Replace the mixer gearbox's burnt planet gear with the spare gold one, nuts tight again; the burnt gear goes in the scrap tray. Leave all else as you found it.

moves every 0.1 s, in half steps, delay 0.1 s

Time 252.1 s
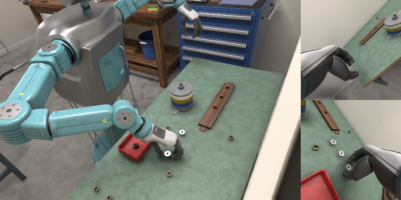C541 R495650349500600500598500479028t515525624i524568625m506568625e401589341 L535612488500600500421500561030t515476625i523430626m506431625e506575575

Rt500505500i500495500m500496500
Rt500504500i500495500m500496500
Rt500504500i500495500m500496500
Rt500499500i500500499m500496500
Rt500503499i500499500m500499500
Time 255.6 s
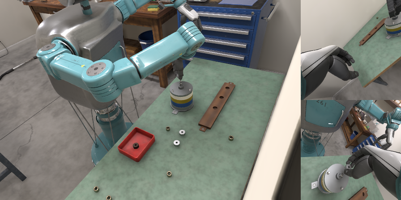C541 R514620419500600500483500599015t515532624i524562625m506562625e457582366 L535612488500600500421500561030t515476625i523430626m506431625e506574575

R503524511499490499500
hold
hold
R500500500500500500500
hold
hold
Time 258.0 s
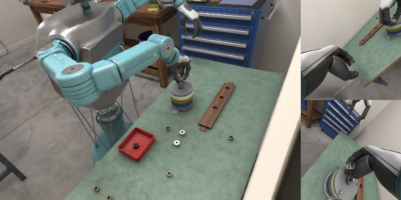C541 R515627421500600499576500564015t514532624i524562626m506562625e445575356 L535611488500600500421500561030t515476625i523430626m506431625e506575575

R500502500501584501500
R500500500500584500500
R500500500500596500500
R501502501500612500500e559476563
R501502501500620500500
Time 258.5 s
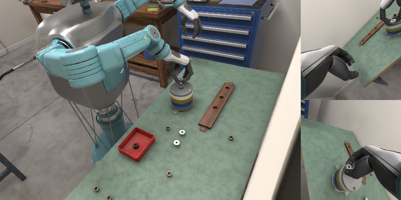C541 R515627422500600500599500489015t514532624i524562626m506562625e449566362 L535612488500600500420500561030t515476625i523430626m506431625e506574575

R500500500500616500500t502509498i499494498e565482587
R500498500499576499500t501503499i500498499m500498499
R499496499499526499500t501500500i500501500m500501500
R499488499500462500500t500499500i500502500
R500480497501412501500t500499500i500502500m500502500
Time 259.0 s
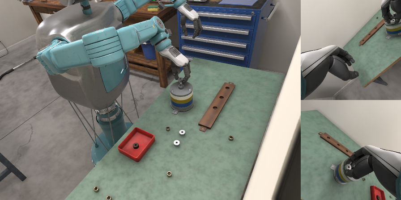C541 R515627422500600500574500433017t514531624i524563626m506563625e461562378 L535612488500600500421500561030t515476625i523430626m506431625e506574575

R500480497500386500500t500498500i500502500m500502500e431506415
R499488499500382500500t500496500i500504500m500504500e432518423
R500494500501390499500t501496500e444514445
R501496499503402500500m501502500
R501498499501410499500
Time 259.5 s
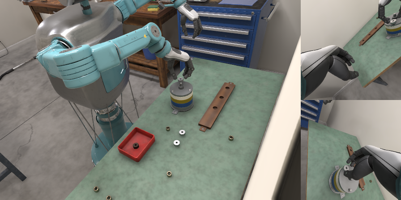C541 R515623421500600499597501522025t514527624i524567625m506567625e447565360 L535611487500600500421500561030t515476625i523430626m506431625e506574575

R501500499501414499500
R503500500501414499500e508558491
R503498500500408500500e529590504
R501500499499398501500
R501506499500388500500
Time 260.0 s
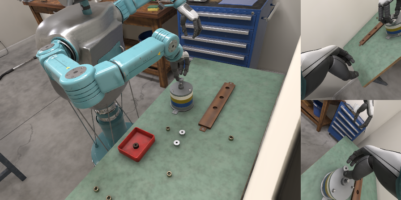C541 R515623421500600500551500586026t515526624i524567625m507567625e447578357 L535612488500600500420500561030t515476625i523430626m506431625e506574575

R501514501501382499500
R499522501500398500500t500505500i499495500m500496500
R499520501500442500500t500506500m500495500
R500512500t500506500i500495500m500495500
Rt500502500i500495500m500495500
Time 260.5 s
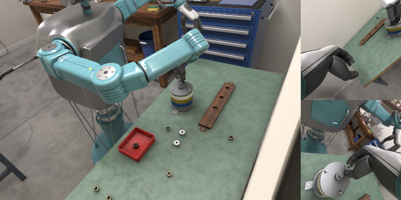C541 R515627421500600501476499597018t515530625i524563626m507564625e461588370 L535612488500600500421500561030t515476625i523430626m506431625e506574575

R500502500497500500500i500499500m500499500
Rt501507498i499497499m500497499
Rt502512496i499495498m499495497
R501502499500504500500t502514496i499494498m499494497
R500502500500540500500i499493498m500493497
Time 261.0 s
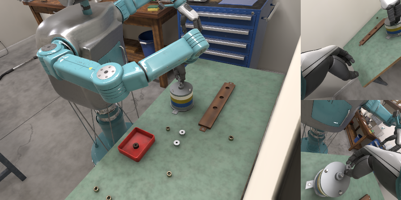C541 R515627421500600500476500597015t515532624i524562625m506562625e461588371 L535612488500600500421500561030t515476625i523430626m506431625e506575575

R500504500499584499500e444494437
R499502499499606499500t501513496m500494498
R499502499501608499500
R500502500501602499500e449466460
R500502500501594499500
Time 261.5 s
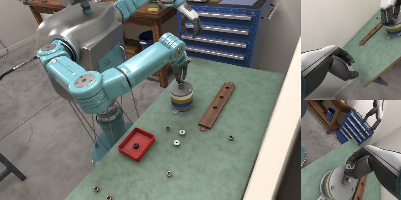C541 R515627421500600499551501586014t515532624i524561625m506562625e449585358 L535612488500600500421500561030t515476625i523430626m506431625e506575575

R500502500501590499500
R500502500501592501500
R500502500501594501500
R500504500500600500500
R500504500500610500500
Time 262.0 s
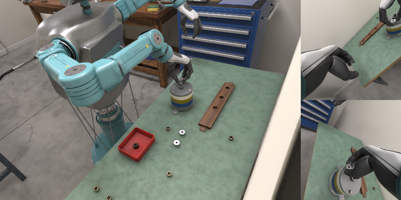C541 R515627422500600500598500520014t515533624i524562625m506562625e446576357 L535612488500600500421500561030t515476625i523430626m506431625e506574575

R501502501500616500500
R503502500500620500500
R501502499500604500500t501508498i499496499m500496499e561494576
R500500500499560501500t500502500i500499500m500499500
R499496499499502501500t501500500i500501500m500501500
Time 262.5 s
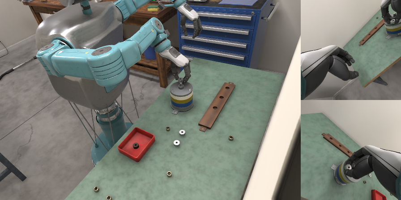C541 R515627422501600500573500432015t514531624i524561625m506562625e461574373 L535612488500600500420500561030t515476625i523430626m506431625e506574575

R499488499499440501500t501499500i500502500m500502500
R499480499500398500500i500503500m500503500
R499482499500382500500t500498500i500503500m500503500e429506423
R499490499500384500500t500497500i500504500m500503500e432512435
R501494499500392500500t500497500e448512454
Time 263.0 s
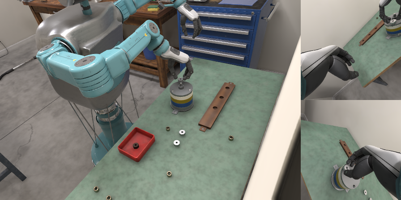C541 R515624421500600499600500493021t515529624i524565626m506566625e453574363 L535612487500600500421500561030t515476625i523430626m506431625e506575575

R501496499501400501500
R501498499503404500500e482518484
R501500499503408500500
R503498500501406499500e520552510
R503502500500398500500e541566529
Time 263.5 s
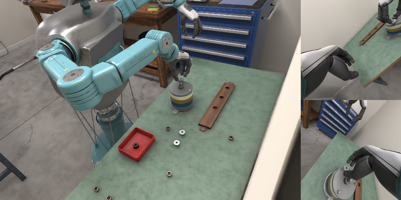C541 R515623421500600500569500573025t515527624i524567626m506567625e445578356 L535612488500600500421500561030t515476625i523430626m506431625e506574575

R501504499500388500500
R500512500500382500500
R500520503501392499500t500504500i500496500m500497500
R500520503500432500500t500506500i500494500m500495500
R500514500t500506500i500494500m500495500
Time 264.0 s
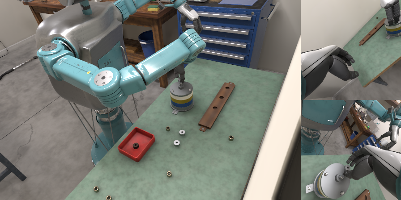C541 R515626422500600501480499598022t515529625i524565626m506565625e459590369 L535612488500600500420500561030t515476625i523430626m506431625e506574575

Rt501500500i500494500m500495500
R500504500499500499500t500501500i499498500m500499500
Rt501507498i499497499m500498499
Rt501513496i499496498m500496498
Rt501515495i499494497m500495497
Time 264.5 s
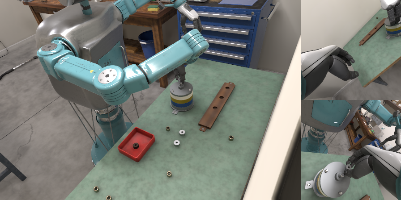C541 R515627421500600500475500597016t515531625i524561626m506562625e461591371 L535612488500600500421500561030t515476625i523430626m506431625e506574575

R501502499500530500500t501513496m500494498
R501502499500578500500e448496441
R499500499500606500500
R499500499500608500500
R500502500500604500500
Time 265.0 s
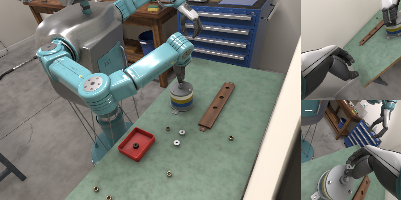C541 R515628421500600500530500595015t515532624i524561625m507562625e453590362 L535612488500600500421500561030t515476625i523430626m506431625e506574575

R500502500501600499500
R500500500501596499500
R500502500500598500500
R500502500500600500500
R500502500500604500500
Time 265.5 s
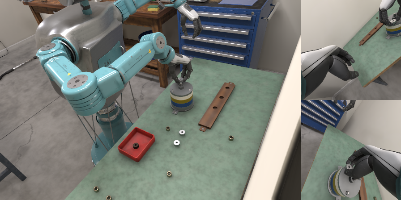C541 R515628422500600499593500536015t515532624i524561625m507562625e446583356 L535612488500600500421500561030t515476625i523430626m506431625e506574575

R500502500503612500500
R500502500501618499500
R501502501500620500500e573482581
R501500501499598501500t501507498i499496499m500496498e557464575
R500498500499552501500t500501500i500499500m500499500e528464544
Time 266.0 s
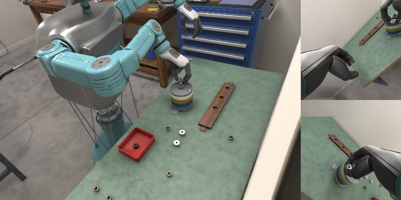C541 R515628422500600500580500440015t515532624i524561625m507562625e460580369 L535612488500600500420500561030t515476625i523430626m506431625e506574575

R500492497500494500500t500499500i500501500m500501500
R500484497500436500500t500499500i500502500m500502500e460484451
R499480499500398500500t500499500i500503500m500502500e438490429
R497482500500382500500t500498500i500503500m500503500
R500490500503382500500t500497500i500503500m500503500
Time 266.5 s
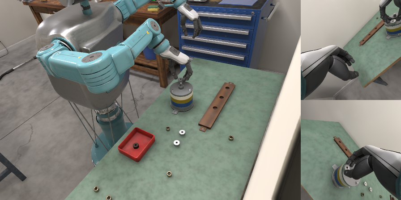C541 R515625422499600499596500473020t515530624i524564625m507565626e456574366 L535611488500600500421500561030t515476625i523430626m506431625e506574575

R501494499503390500500
R501496499501396499500
R501498499501400499500t501499500i499501500
R504500498501404499500
R504500498501400499500e525546517
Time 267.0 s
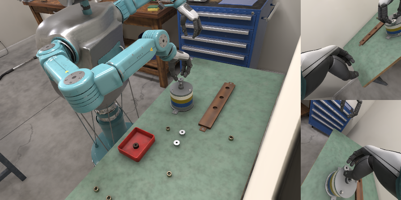C541 R515624421500600499577501564025t515527624i524567625m507567625e445580356 L535612488500600500421500561030t515476625i523430626m506431625e506574575

R501500501500392500500e548554537
R500506500500386500500
R500516500500382500500
R501520501500402500500t500505500i500496500m500494500
R500518503500446500500
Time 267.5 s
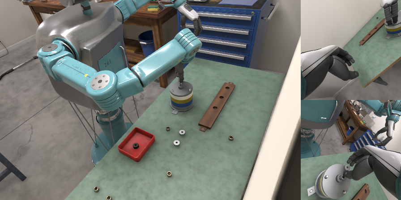C541 R515626421500600501490499599025t515527624i523567625m507567626e457591366 L535612487500600500421500561030t515476625i523430626m506431625e506575575

R500512500t500505500i500496500m499494500
Rt500499500i500495500m499494500
Rm500499500
Rt500504499i500499500m500497499
Rt501511498i500499499m500496498
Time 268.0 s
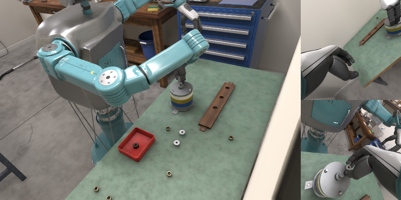C541 R515627422500600501475499597018t515529624i524561626m506561626e462592372 L535612488500600500421500561030t515476625i523430626m506431625e506575575

R500502497500506500500t501515496i499496498m500494497
R499502499499544499500i499495498m500493497e472500465
R499502499499588499500t501513496i499494498m500492496
R499502499500610500500m499492497
R499502499501612501500e439482443
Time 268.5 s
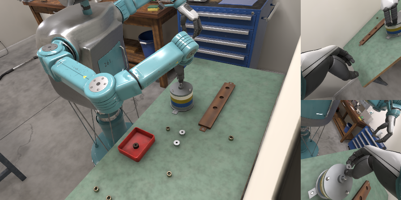C541 R515628421500600499517501599015t515532624i524562625m507562626e456592365 L535612488500600500421500561030t515476625i523430626m506431625e506575575

R499502499501606499500
R497502500501600499500
R499502501501598499500
R499502501500600500500e507490504
R499502501500604500500
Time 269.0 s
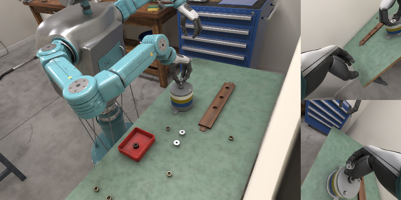C541 R515628421500600499589500545014t515533624i524562625m506561626e446586355 L535612488500600500421500561030t515476625i523430626m506431625e506575575

R501502501500610500500
R501502501500616500500
R501502501500620500500e571486574
R501502501499616499500t501510498i499495499m500494498e567456584
R500500500499578499500t501504499i500498500m500498499e543452563
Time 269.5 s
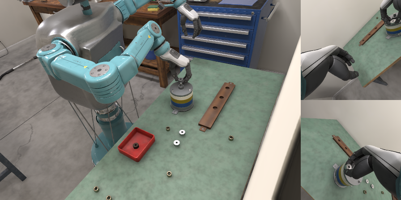C541 R515628422500600501586501448014t515532624i524562625m506561626e458584367 L535612488500600500421500561030t515476625i523430626m506431625e506575575

R500496500497526500500t501500500i500501500m500501500e514464526
R500490500499462501500t500499500i500502500m500501500e479468479
R500482500500412500500t500499500i500502500m500502500e448488438
R499480499500388500500t500498500i500503500m500502500
R499486499500382500500t500497500i500503500m500504500
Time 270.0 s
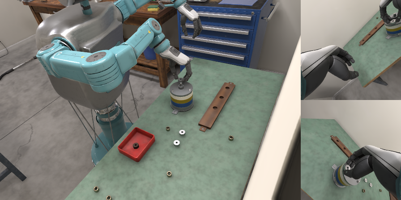C541 R515625422500600500593500464019t515530625i524564625m506563626e458575368 L535612488500600500421500561030t515476625i523430626m506431625e506574575

R500492497501386499500m500504500
R501496499501394499500
R501498499501400499500i500501500
R501500499501402501500
R501500499500404500500
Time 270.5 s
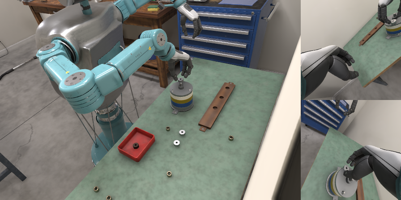C541 R515624421500600500582500557025t515527625i524567625m506568626e445581356 L535612488500600500421500561030t515476625i523430626m506431625e506574575

R503500500501400499500
R501500501500396500500
R501508501500390500500
R500518500500386500500t500502500i500499500m500498499
R500522500500416500500t500506500i500495500m500494499
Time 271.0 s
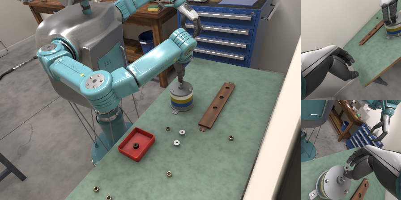C541 R515625421500600500503500600025t515527625i524567625m506568626e455589363 L535612488500600500421500561030t515476625i523430626m506431625e506574575

R499516501500462500500
R500510500499490499500t500505500i500495500m500495500
Rt501500500i500495500m501500500
Rt501502499i499499500
Rt501508498i499498499m500498499
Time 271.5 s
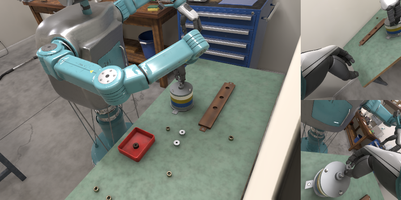C541 R515628421500600501475499597017t515530625i525561626m506563625e461591371 L535612488500600500421500561030t515476625i523430626m506431625e506574575

Rt501513496i499496498m499495498
R499502499500516500500t501515496i499494498m499494498
R500502500500558500500t501511497i499495498m500495498e462498453
R500500500500596500500t501509498i499496499
R499500499500610500500t501510498
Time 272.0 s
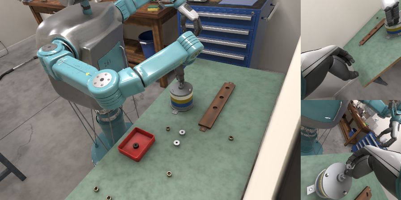C541 R515628421500600500502500600015t515532624i524562625m506562625e458591367 L535612488500600500421500561030t515476625i523430626m506431625e506575575

R500500500500606500500t502512497i499495499m500495498
R500500500501600499500t502513496i499493498m500494498
R500500500501598499500
R499502501501598499500
R501502501500598500500m499493497
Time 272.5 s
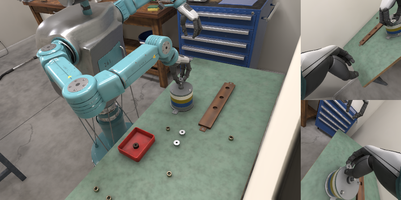C541 R515628421500600499582500558014t515533624i525562625m507563625e446586355 L535612488500600500421500561030t515476625i523430626m506431625e506575575

R501500501501600501500
R501500501501608501500
R501502501501616499500
R503502500500620497500
R503500500499614499500t501509498i499495499m500495499e566472583
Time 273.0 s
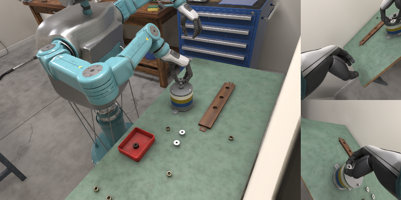C541 R515628422500600500594500466014t514533624i525562625m506562625e455582363 L535612488500600500421500561030t515476625i523430626m506431625e506575575

R500498500499572501500t501504499i500499500m500499500e539462556
R501496499500520500500t501500500i500501500m500501500e508468518
R500488497500458500500t501499500i500502500m500501500
R499480499500410500500t500499500i500502500m500502500
R499480499500384500500t500499500i500503500m500503500e429500421
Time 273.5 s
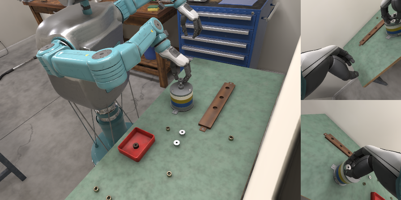C541 R515626422500600500585500447018t515530625i525563625m506563625e461576372 L535612488500600500421500561030t515476625i523430626m506431625e506574575

R499488499501380501500t500496500i500504500m500504500e429508429
R500492500501386501500m500502500e442518445
R501496499501394499500i499502500e457526461
R501498499501400499500
R501500499503402500500
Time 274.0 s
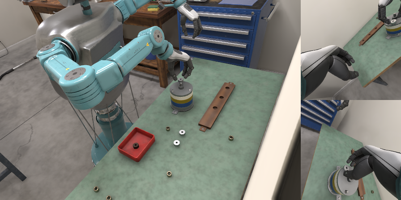C541 R515624421500600499590501543026t515527625i524567625m506567625e446578356 L535612488500600500421500561030t515476625i523430626m506431625e506575575

R503500500503402500500m501501500
R503500500501396499500e539556529
R503502500500390500500
R500512500500384500500
R501518501501388499500t501504500i500497500m500497500
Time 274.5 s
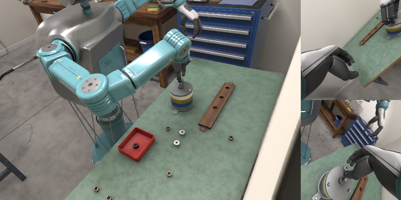C541 R515624421499600500519500598026t515526625i524567625m507568625e452589361 L535612487500600500421500561030t515476625i523430626m506431625e506575575

R500518503501426499500t501507500i500495500m500495500
R499516501i500495500m500495500
Rt500501500i500495500m500495500
R499504499497500500500t500500499i500495500m500495500
Rt500504499i500499500m500499500
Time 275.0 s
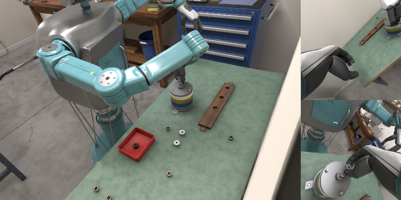C541 R515628421500600501476499597017t515530625i524562626m507562626e461592371 L535612487500600500421500561030t515476625i523430626m506431625e506575575

R501502499t501510498i499498499m499498499
Rt501515496i499496498m499496498
R501502499499526499500t501516496i499494498m499494497
R500502500499572499500t501510497i499495498m500495498
R499500499500604500500t501510497e432498429
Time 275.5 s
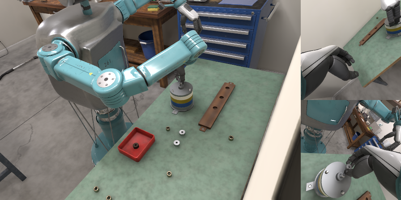C541 R515628421500600499489501599015t515532625i524562625m506562625e460592370 L535612488500600500421500561030t515476625i523430626m506431625e506575575

R499500499503612500500t501511497i499494498m500495498
R500500500501608499500t501513496i499493498m500493497
R500500500501602499500
R500500500500598500500
R500500500501598501500
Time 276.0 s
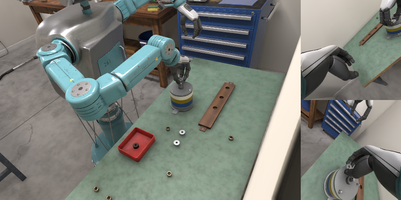C541 R515628421500600499575500566014t515533624i524562625m506562625e446589356 L535612488500600500421500561030t515476625i523430626m506431625e506574575

R501500501503602500500
R501500501501608499500
R501500501500614500500
R501500501500618500500
R501500501500620500500e570472578
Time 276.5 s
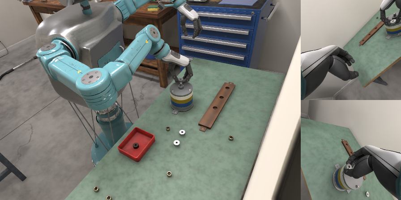C541 R515628422499600500597501476014t515533624i524562625m506562625e453585362 L535612488500600500421500561030t515476625i523430626m506431625e506574575

R500500500499596499500t501507498i499497499m500497499e552452568
R501498499499550499500t501500500i500501500m500500501e523456537
R501492499500488500500t500499500m500501500e490462494
R499482499501430501500t500499500i500502500m500502500e457480449
R499480499501394501500t500499500i500502500m500502499
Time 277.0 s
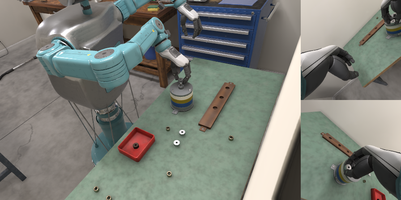C541 R515627422500600500579500439018t515530625i524563625m506563626e462576373 L535612488500600500421500561030t515476625i523430626m506431625e506574575

R499484499500380500500t500498500i500503500m500503500
R499490499500382500500t500496500i500503500m500503500
R500496500501390499500
R501498499503398500500
R503500497503402500500
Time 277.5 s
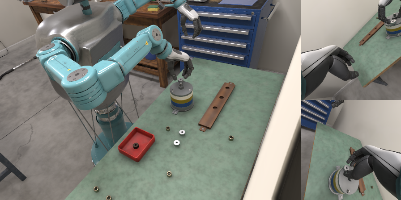C541 R515624422499600499594501535025t514527625i524566625m507567625e447579357 L535612488500600500421500561030t515476625i523430626m506431625e506574575

R504498498501404499500t501500500
R503500500501402499500
R501500501500398500500
R500504500500394500500
R500514500500388500500
